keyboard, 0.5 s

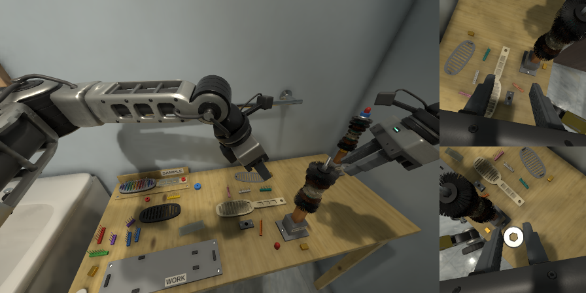R 314 247 273, -45 87 21, 40 -1 91, 29. L 98 255 276, 53 84 15, 27 0 -96, 50. Base. Camera 1246, 0 58 82, 100 0 0

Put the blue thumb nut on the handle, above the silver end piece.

R> a35 r73 s43 q7 x4 L> a82 f63 w50 i1 q13 l3
